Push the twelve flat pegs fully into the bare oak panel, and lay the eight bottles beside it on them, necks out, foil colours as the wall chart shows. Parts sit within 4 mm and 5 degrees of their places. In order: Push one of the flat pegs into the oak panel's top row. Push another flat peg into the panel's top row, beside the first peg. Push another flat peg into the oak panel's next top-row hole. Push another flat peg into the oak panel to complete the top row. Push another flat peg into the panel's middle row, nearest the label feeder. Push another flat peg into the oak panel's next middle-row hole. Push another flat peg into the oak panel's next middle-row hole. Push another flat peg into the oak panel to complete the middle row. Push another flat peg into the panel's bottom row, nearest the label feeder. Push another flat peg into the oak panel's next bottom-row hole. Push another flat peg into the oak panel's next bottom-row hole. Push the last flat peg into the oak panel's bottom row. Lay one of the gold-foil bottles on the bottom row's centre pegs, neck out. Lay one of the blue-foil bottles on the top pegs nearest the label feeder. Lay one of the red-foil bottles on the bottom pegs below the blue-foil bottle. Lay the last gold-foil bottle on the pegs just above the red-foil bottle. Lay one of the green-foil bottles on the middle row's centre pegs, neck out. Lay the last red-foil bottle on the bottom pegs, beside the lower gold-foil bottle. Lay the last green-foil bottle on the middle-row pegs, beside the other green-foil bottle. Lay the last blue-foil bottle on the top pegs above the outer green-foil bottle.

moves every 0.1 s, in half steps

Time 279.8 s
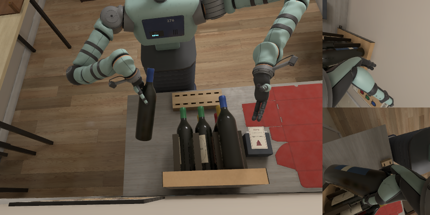C566 R458691337547547426496585552066t515504604i518584604m504582605e378682370 L550645309456447428499420560081t512511603i518411604m503411606e599636419

R554476484465484508500
R554482484464486506500
R556484483462486505500
R556488485462484503500
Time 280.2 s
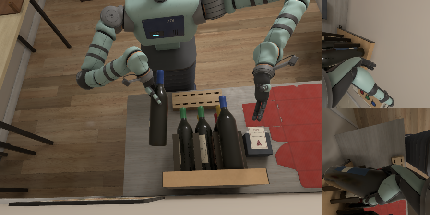C566 R471687332554531422487595529067t513504604i518584604m503583605e390684365 L550645309456447428499420560081t512511603i518411604m503411606e599636419

R556494485464484502500
R564500483465484500500e560558501
R570502482469486499500t497529496i500470500e562556504
R560504486477492499500
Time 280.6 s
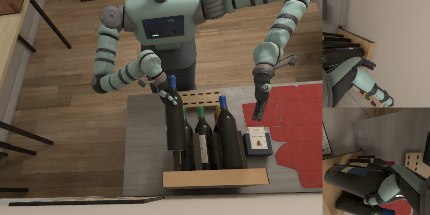C566 R485687328563516424484598507067t512505604i518584604m503583605e403694364 L550645309456447428499420560081t512511603i518411604m503411606e600636419

R545504492485496499500
R522500499
Rt499529496i499471501m501483500
hold
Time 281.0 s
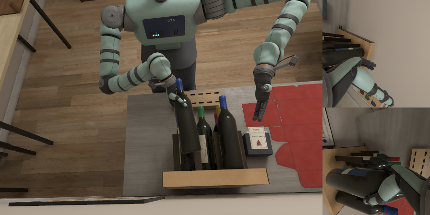C566 R494689325565511425484599501067t511505605i518585604m503583605e409696364 L550645309456447428499420560081t512511603i518411604m503411606e599636419

R495494503494500499500i499469500
hold
R499492504494500499500
Ri500470500
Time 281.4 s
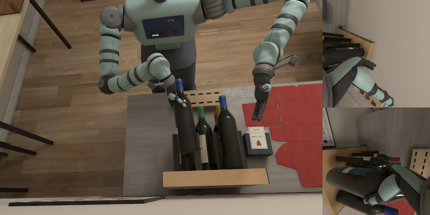C566 R493689325565510424484599500067t512505605i518585604m503583605e409696364 L550645309456447428499420560081t512511603i518411604m503411606e600636419

R498494502492500500500
R498508490487506499500
R500524473485512497500
R503532460487510499500
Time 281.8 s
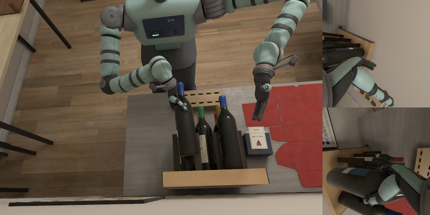C566 R494692322561506421484599495067t512505605i518585604m503583605e409699365 L550645309456447428499420560081t512511603i518411604m503411606e599636419

R503530452490506500500
R500518455e505510503
R497506462e504504501
R496500474494500499500
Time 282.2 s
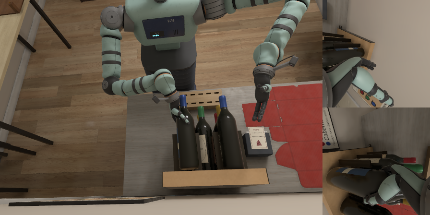C566 R495699311559505420484598494067t512505605i518585604m502583605e411701366 L550645308456447428499420559081t512511603i518411604m503411606e599636419

R496500484498500498500t499521498i500478502m502487500
R495504495t499507500i500493501m501496500
R496506499494500499500t501500500i500501500m500501500
Rt501499500i500501500m500501500
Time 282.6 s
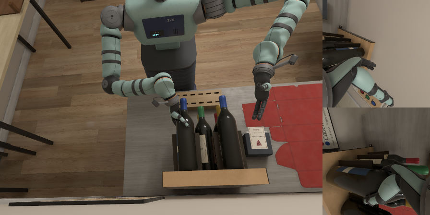C566 R495700309560504420484599493069t512505605i517587603m502585604e410701366 L550645309456447428499420560081t512511603i518411604m503411606e599636419

Rt500498500i500500501m500501501
Rt500497500i500500501
Rt500494499i500503500m500504500
R497500503504494501500t501487498i501501500m501504500
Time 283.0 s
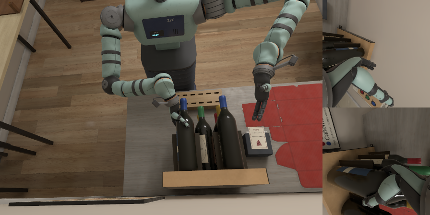C566 R495701308559503420484598492076t512501604i517591603m502587605e410702366 L550645309456447428499420560081t512511603i518411604m503411606e599636419

R493500504509488502500t501487498m501502500
R491500504508486500500t500492499i501498501
R493500506508486500500t500497500i500499501
hold
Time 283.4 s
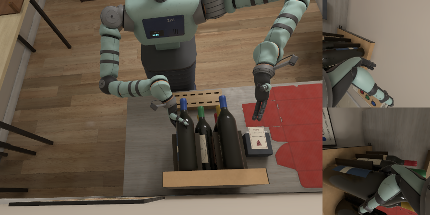C566 R494702309567508426484599496081t513489603i518590604m503590605e407700366 L550645309456447428499420560081t512511603i518411604m503411606e599636419

R497496503502498500500
R497496503
Rt500501500
hold
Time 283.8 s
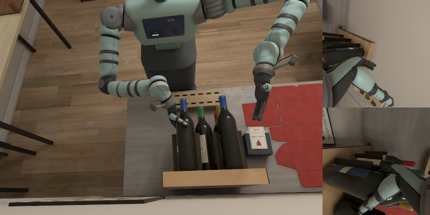C566 R494702309568509427484599497081t513489603i518590604m503590605e406700366 L550645309456447428499420560081t512511603i518411604m503411606e599636419

hold
hold
R495496503
hold
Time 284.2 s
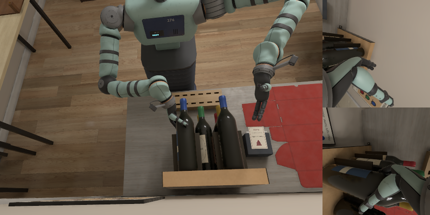C566 R493702309568509427484599497081t513490603i518590604m503590605e406700366 L550645309456447428499420560081t512511603i518411604m503411606e599636419

hold
hold
R477494526
R456492549
